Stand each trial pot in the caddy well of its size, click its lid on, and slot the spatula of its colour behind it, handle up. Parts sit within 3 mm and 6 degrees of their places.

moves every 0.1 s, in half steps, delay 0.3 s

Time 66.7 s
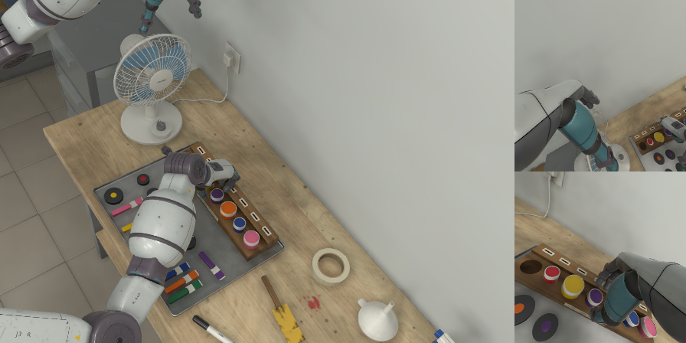C552 R508822473501600504581497558048t521524653i534593655m509592654e455786344 L473702510500600499420500440119t521514652i530370654m506370654e372726504

R424502440496500502500e492514439
R429508440495500501500
R439512451
R454520465
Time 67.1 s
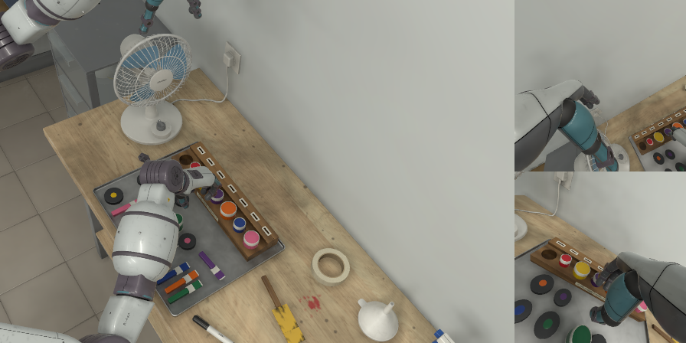C552 R494819462500600503581498558048t521524653i534593655m509592654e454789332 L473702510500600499420500440119t521514652i530370654m506370654e372726504

R473518479
R489514491
hold
hold
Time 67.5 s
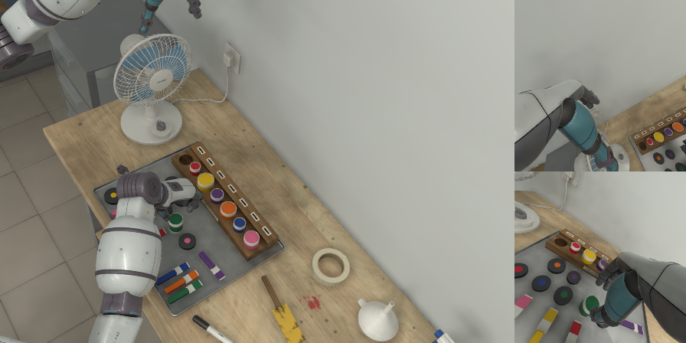C552 R481822451500600501581499558048t521524653i534593655m509592654e451792322 L473702510500600499420500440119t521514652i530370654m506370654e372726504

hold
hold
R500522500
R499540502499500502500
R497544501
